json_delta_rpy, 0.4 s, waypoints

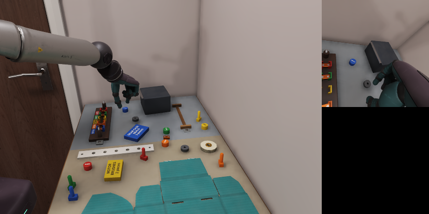R 326 475 101, -7 3 -100, 38 93 0, 15, tips 15 26 124, 15 68 125, 6 43 74, -10 41 66, -22 39 59. Base. Camera 605 -289 483, -16 88 -45, 99 17 -3

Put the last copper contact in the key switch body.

{"arm": {"position": {"x": 101.8, "y": -40.1, "z": -7.4}, "rotation": {"roll": -0.1, "pitch": -0.6, "yaw": -30.5}, "grip": 0.16, "thumb": {"thumb_x": -0.2, "thumb_y": -0.2, "thumb_z": 0.0}, "index": {"index_x": -0.2, "index_y": 0.0, "index_z": 0.0}, "middle": {"middle_x": 0.0, "middle_y": 0.1, "middle_z": -0.5}, "ring": {"ring_x": 0.0, "ring_y": 0.0, "ring_z": 0.2}, "little": {"little_x": 0.4, "little_y": 0.1, "little_z": -0.4}}, "base": {"forward": -0.1, "left": 0.1, "turn_left": 0.0}}
